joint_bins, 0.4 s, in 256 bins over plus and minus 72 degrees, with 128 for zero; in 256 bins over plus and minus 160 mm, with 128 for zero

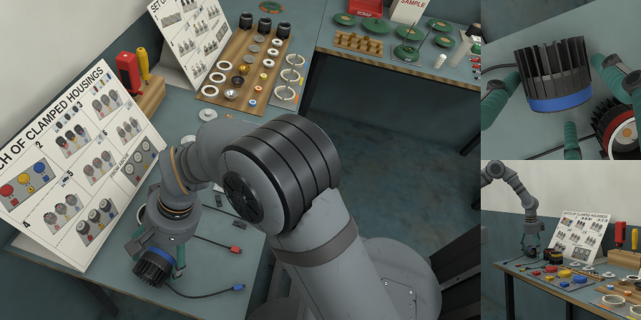R joints -88 121 48 97 12 40 6, 447 -13 831, 16 16 -97, 91 35 21, 92. Torso joints 746. Base. Camera 272 209 1521, 10 -62 -78, -96 -28 10

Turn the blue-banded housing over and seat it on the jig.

129 118 124 133 108 119 158 186 128 128 128 128
